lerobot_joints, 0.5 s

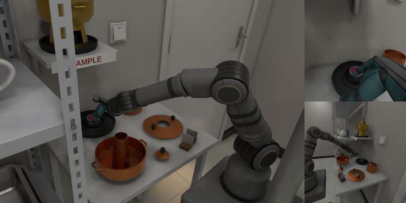R joints -65 27 -39 102 -46 18 132, 568 240 912, 44 46 -77, 73 -69 1, 32, tips 13 7 105, 13 66 105, 5 37 61. Torso joints 442. Base. Camera -100 656 1427, 59 -64 -49, -71 -70 7
{"j1.pos": -65.3, "j2.pos": 26.7, "j3.pos": -39.5, "j4.pos": 102.3, "j5.pos": -46.5, "j6.pos": 18.4, "j7.pos": 132.4, "grip.pos": 40, "thumb_x.pos": 12.8, "thumb_y.pos": 6.6, "thumb_z.pos": 104.8, "index_x.pos": 12.9, "index_y.pos": 65.8, "index_z.pos": 105.1, "middle_x.pos": 5.0, "middle_y.pos": 36.6, "middle_z.pos": 61.5, "t1.pos": 441.5, "forward.pos": 0.0, "left.pos": 0.0, "turn_left.pos": 0.0}

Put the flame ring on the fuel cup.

{"j1.pos": -73.8, "j2.pos": 39.6, "j3.pos": -34.2, "j4.pos": 86.4, "j5.pos": -36.4, "j6.pos": 45.8, "j7.pos": 144.0, "grip.pos": 41, "thumb_x.pos": 12.8, "thumb_y.pos": 7.6, "thumb_z.pos": 104.8, "index_x.pos": 12.9, "index_y.pos": 70.8, "index_z.pos": 105.1, "middle_x.pos": 4.9, "middle_y.pos": 36.6, "middle_z.pos": 62.4, "t1.pos": 441.5, "forward.pos": 0.0, "left.pos": 0.0, "turn_left.pos": 0.0}
